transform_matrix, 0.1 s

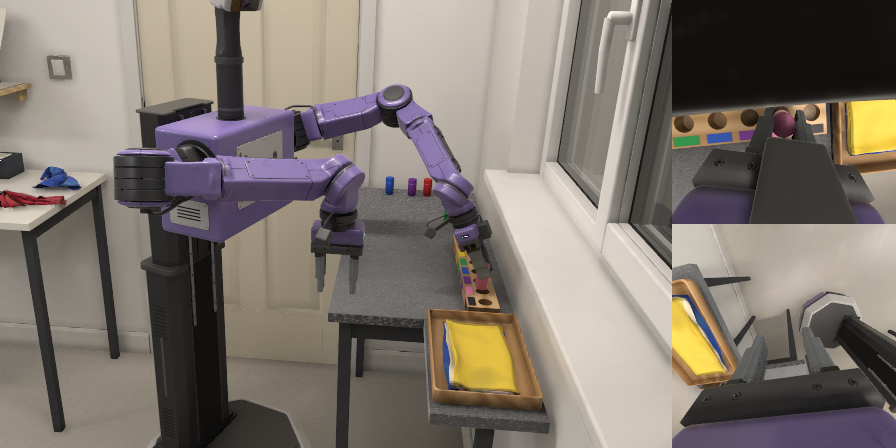R 445 -239 972, 0 0 -100, -94 -33 0, 50. L 644 158 884, 44 5 -90, 10 -100 0, 29. Base. Camera 909 -1235 1515, -40 85 -36, 90 43 2
right matrix: 0.334 -0.943 -0.001 0.445 -0.943 -0.334 0.004 -0.239 -0.004 0.000 -1.000 0.972; gripper: 0.050
left matrix: 0.895 0.100 0.436 0.644 0.088 -0.995 0.046 0.158 0.438 -0.003 -0.899 0.884; gripper: 0.029
base: 0.000 0.000 0.000

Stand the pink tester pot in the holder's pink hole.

left matrix: 0.894 0.100 0.436 0.646 0.089 -0.995 0.046 0.158 0.438 -0.003 -0.899 0.881; gripper: 0.025
